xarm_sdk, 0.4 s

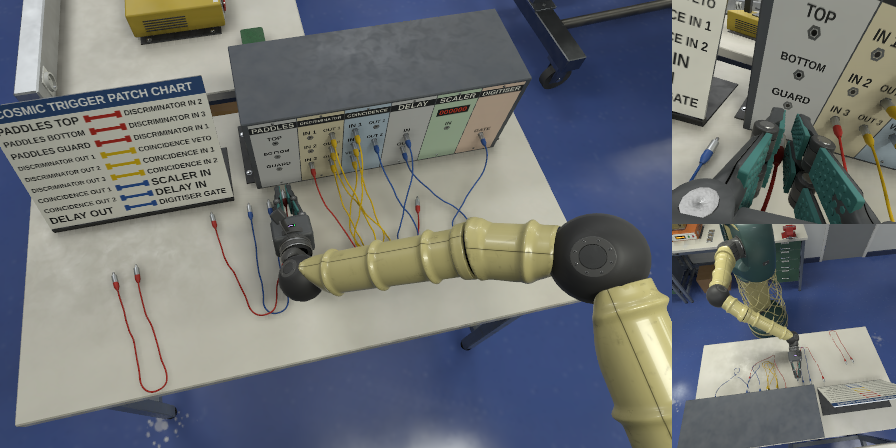R 1022 -330 97, 82 -46 -34, -49 -87 0, 11. Camera 594 -68 989, 31 -31 -90, -67 -74 2
arm.set_servo_cartesian([1021.9, -330.3, 96.8, 180.0, -70.0, -29.3])
arm.set_gripper_position(80)

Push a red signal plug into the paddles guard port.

arm.set_servo_cartesian([1047.0, -345.2, 97.2, 180.1, -70.0, -29.3])
arm.set_gripper_position(1)
